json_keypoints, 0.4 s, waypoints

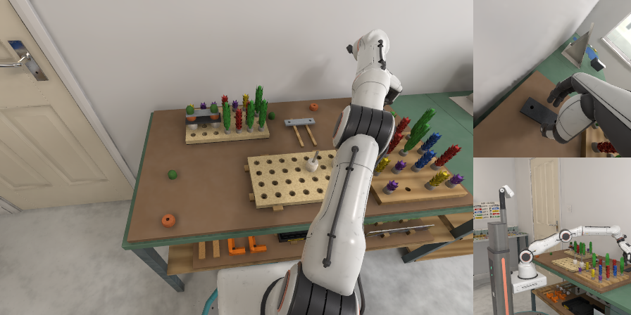R 739 -483 60, 0 1 -100, 9 -100 -1, 55, tips 21 28 176, 34 104 178, 9 104 178, -14 57 94, -30 55 84. Base. Camera 20 147 629, 65 -6 -76, -10 -100 0
{"arm": {"points": [738.5, -484.6, 179.9, 735.5, -446.1, 60.3, 742.2, -520.9, 59.6], "thumb": [21.2, 27.9, 176.3], "index": [34.0, 104.4, 177.9], "middle": [9.4, 104.4, 177.7], "ring": [-13.7, 57.2, 93.6], "little": [-30.0, 55.1, 84.2]}, "base": [0.0, 0.0, 0.000]}

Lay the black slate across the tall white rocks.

{"arm": {"points": [742.3, -482.5, 156.9, 739.2, -445.1, 36.9, 745.8, -519.6, 36.9], "thumb": [21.3, 27.8, 176.3], "ring": [-13.8, 57.3, 93.7], "little": [-29.6, 55.0, 84.2]}, "base": [0.0, -0.2, 0.000]}
